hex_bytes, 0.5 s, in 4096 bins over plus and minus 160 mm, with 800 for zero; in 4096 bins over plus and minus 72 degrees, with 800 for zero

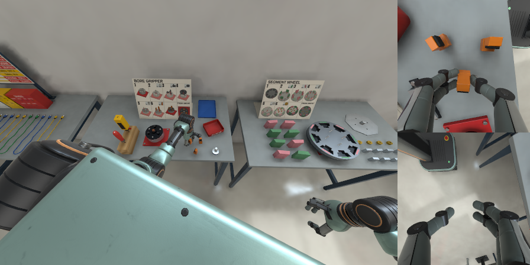R 437 608 16, 0 100 0, 43 0 90, 34, tips 0 -26 146, 12 25 147, -12 25 147. L -63 783 451, 1 100 4, -39 4 -92, 17, tips 0 18 145, 12 -16 146, -12 -16 146. Base. Camera 830, 0 83 56, 100 0 0

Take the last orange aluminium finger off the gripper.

8048017FF800800800BBD80080080080080080080080080083B80E9237FC7FF7DAFB3800800800800800800800800800800800800
